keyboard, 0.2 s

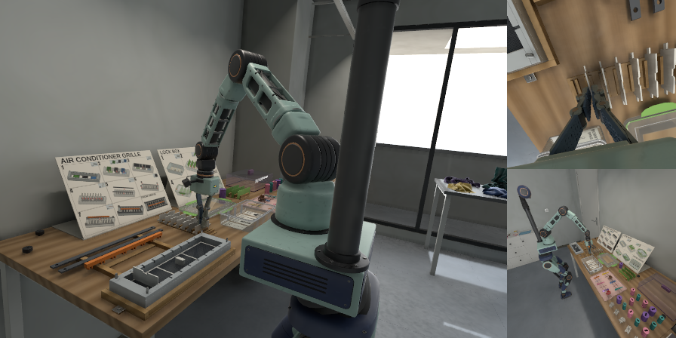R -165 408 1039, -1 100 1, -87 -1 49, 5. Base. Camera 1211, 1 17 98, 100 -8 0

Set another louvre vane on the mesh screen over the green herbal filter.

> x5
